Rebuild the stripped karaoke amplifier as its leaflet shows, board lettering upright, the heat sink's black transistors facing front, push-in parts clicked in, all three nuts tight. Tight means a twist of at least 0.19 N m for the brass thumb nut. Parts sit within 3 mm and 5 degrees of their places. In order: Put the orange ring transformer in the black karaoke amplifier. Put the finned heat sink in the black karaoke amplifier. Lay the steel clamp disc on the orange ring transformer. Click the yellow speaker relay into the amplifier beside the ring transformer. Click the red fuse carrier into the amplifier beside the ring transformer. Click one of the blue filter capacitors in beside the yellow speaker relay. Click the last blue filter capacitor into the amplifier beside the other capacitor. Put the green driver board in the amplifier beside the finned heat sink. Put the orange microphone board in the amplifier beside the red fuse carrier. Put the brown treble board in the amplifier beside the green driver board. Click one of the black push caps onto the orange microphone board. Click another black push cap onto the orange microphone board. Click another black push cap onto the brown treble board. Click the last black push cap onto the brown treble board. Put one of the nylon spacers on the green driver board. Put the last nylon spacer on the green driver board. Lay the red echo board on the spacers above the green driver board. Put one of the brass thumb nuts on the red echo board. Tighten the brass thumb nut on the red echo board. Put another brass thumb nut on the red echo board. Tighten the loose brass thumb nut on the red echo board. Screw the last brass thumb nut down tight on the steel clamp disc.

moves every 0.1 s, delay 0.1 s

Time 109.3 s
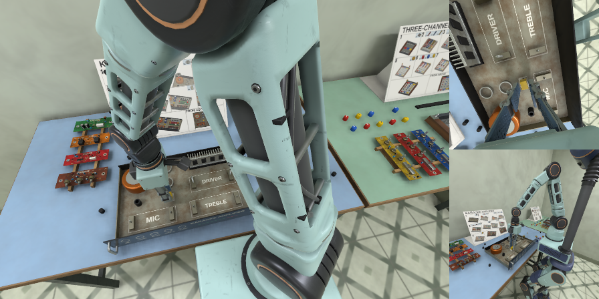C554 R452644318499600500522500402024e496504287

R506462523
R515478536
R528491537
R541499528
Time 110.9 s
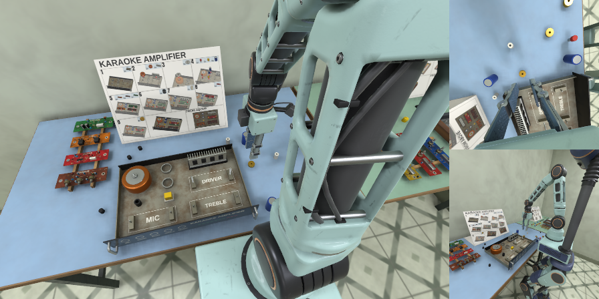C554 R521633348499600500522500402032e519500287

R550507482
R548507478
R548507477
R548507477
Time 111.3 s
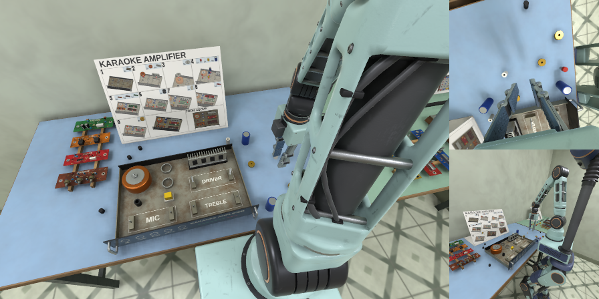C554 R543636341499600500522500402032e524499286

R549507478
R548508477
R548508478
R549507477
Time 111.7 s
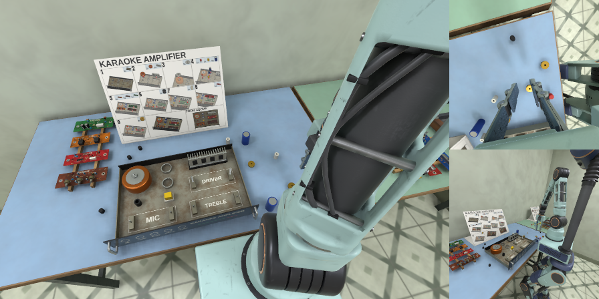C554 R564639330499600501522501402032e530500288

R546507479
R542507480
R533505484
R523503489
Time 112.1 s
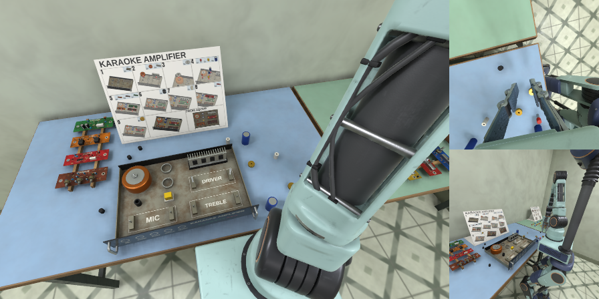C554 R584642320500600500522501402032e538503293

R513502495
R505501498
hold
hold
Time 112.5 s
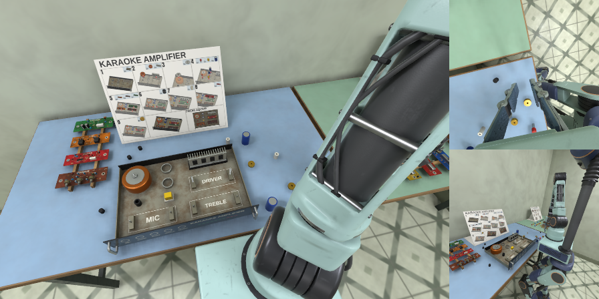C554 R590643317500600500522500402032e542504294

hold
B500502500
B500506500
B500512500
